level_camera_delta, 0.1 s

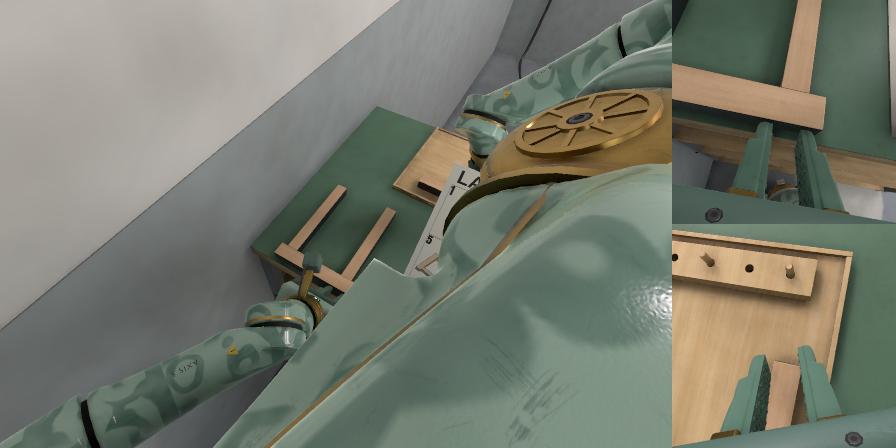R 346 529 444, 49 87 -9, -19 1 -98, 24. L -5 584 250, 35 75 56, 85 0 -53, 20. Base. Head -52 54. Camera 603, 0 81 58, 100 0 0

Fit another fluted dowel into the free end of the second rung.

R522496494495524486500 L500500500 B500500500
